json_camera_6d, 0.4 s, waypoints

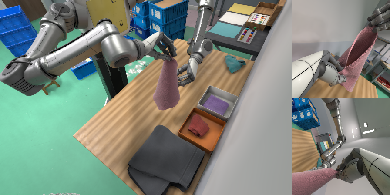R 92 -166 593, 77 35 54, 29 -94 19, 0, tips 17 42 135, 27 54 136, 6 54 137, -11 51 132. L 134 -84 753, -82 47 34, -17 -76 63, 0, tips 17 -41 135, 24 -56 136, 6 -56 136, -11 -52 132. Base. Camera 1601, -7 -63 -78
{"right": {"position": [0.092, -0.166, 0.593], "rotation": [-0.573, -0.014, 0.820, 0.292, -0.938, 0.188], "gripper": 0.000, "thumb": [0.017, 0.042, 0.135], "index": [0.027, 0.054, 0.136], "middle": [0.006, 0.054, 0.137], "ring": [-0.011, 0.051, 0.132]}, "left": {"position": [0.134, -0.084, 0.753], "rotation": [-0.550, -0.452, -0.702, -0.173, -0.761, 0.625], "gripper": 0.000, "thumb": [0.017, -0.041, 0.135], "index": [0.024, -0.056, 0.136], "middle": [0.006, -0.056, 0.136], "ring": [-0.011, -0.052, 0.132]}, "base": [0.000, 0.000, 0.000]}

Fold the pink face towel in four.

{"right": {"position": [0.091, -0.166, 0.593], "rotation": [-0.564, -0.038, 0.825, 0.339, -0.921, 0.189], "gripper": 0.000, "thumb": [0.019, 0.061, 0.128], "index": [0.023, 0.043, 0.131], "middle": [0.006, 0.046, 0.132], "ring": [-0.011, 0.051, 0.132]}, "left": {"position": [0.135, -0.086, 0.753], "rotation": [-0.557, -0.438, -0.705, -0.190, -0.760, 0.622], "gripper": 0.000, "thumb": [0.019, -0.062, 0.127], "index": [0.022, -0.042, 0.130], "middle": [0.006, -0.048, 0.133], "ring": [-0.011, -0.052, 0.132]}, "base": [0.000, 0.000, 0.000]}
